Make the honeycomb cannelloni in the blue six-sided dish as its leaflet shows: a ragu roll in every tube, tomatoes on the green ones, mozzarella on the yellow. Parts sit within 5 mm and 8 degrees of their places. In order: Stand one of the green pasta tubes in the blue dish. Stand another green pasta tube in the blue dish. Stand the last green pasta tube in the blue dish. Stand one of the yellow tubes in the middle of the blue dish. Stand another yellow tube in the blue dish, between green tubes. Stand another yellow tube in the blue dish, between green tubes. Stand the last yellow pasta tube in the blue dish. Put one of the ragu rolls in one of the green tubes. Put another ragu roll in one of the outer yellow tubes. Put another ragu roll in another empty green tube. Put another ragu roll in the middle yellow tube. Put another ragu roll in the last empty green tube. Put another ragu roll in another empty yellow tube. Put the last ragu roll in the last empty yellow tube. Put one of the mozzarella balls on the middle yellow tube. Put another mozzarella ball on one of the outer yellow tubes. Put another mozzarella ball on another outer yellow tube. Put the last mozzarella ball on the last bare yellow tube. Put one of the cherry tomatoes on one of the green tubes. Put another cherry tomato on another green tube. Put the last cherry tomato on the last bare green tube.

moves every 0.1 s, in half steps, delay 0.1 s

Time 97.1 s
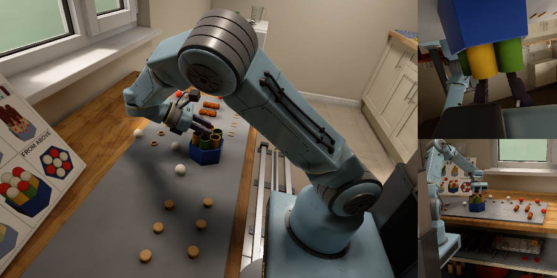C535 R506598395591542500500500600030e502528345

R498486499500500504500
R499460497501502513500
R500434500504502523500
R500420504504504532500
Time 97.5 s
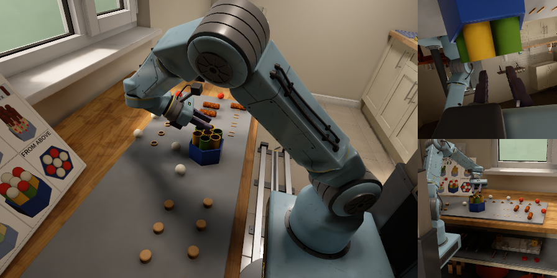C535 R505587395584554500501498600030e509521344

R507428516504506536500
R516452535504506538500
R524480551504504538500e559460520
R532498565506504539500
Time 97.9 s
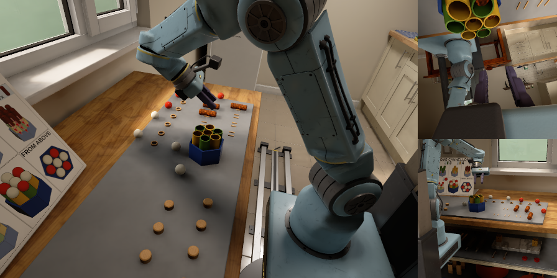C535 R508579402568574499505496600030e525508348

R537514573506504537508
R541528584504506536500
R543534589504506538500
R544536592506504539500
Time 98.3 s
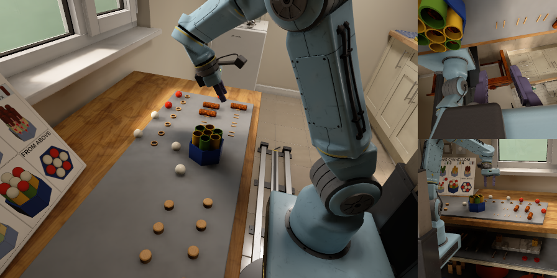C535 R517584420544590500511495599038e533504357

R545536590506504539500
R543534589506504537500
R544534592506504537500
R545536590506504539500e521506565
